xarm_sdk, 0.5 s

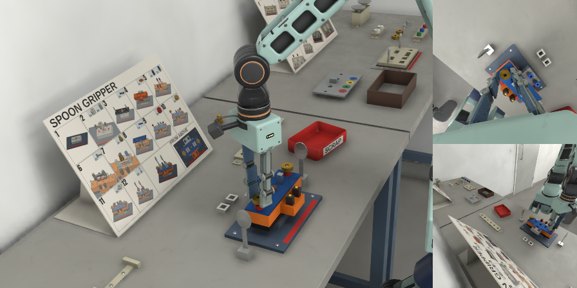R 433 133 113, -1 0 -100, 80 -61 -1, 32. Base. Camera 122 1139 814, 32 -82 -48, -94 -32 -8
arm.set_servo_cartesian([432.8, 132.8, 112.7, -179.7, 0.2, 52.8])
arm.set_gripper_position(197)
base.move(0.0, 0.0, 0.0)

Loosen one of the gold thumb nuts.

arm.set_gripper_position(111)
base.move(-0.1, 0.1, 0.0)
